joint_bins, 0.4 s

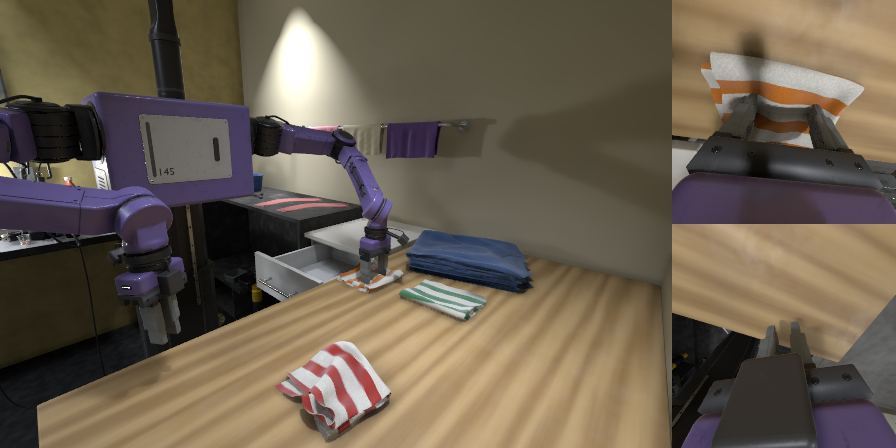R joints 81 60 74 133 -89 -87 74, 359 -169 908, 6 4 -100, 49 -87 0, 20. L joints 71 84 76 111 -86 -70 -131, 390 408 836, 0 0 -100, -3 -100 0, 72. Torso joints 830. Base. Camera 898 -303 1230, -66 70 -26, 73 69 1

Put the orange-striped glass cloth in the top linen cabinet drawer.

128 128 128 128 128 128 128 55 127 134 126 135 124 130 129 195 128 128 128 128
